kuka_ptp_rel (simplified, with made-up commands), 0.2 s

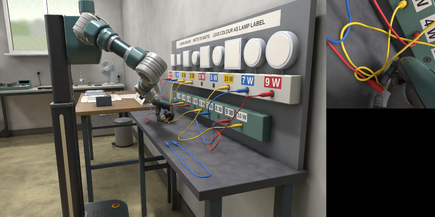R joints 54 34 -105 115 7 -87 80, 419 -68 788, 6 -33 -94, 98 19 0, 10, tips 17 29 106, 17 65 108, 7 44 74, -10 40 66, -21 39 60. Torso joints 752. Base. Camera 124 -1269 1085, 22 96 -18, 97 -23 -3

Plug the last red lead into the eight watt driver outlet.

PTP_REL {A1 -0.91, A2 -0.04, A3 -0.39, A4 -0.25, A5 -1.05, A6 0.07, A7 0.52}
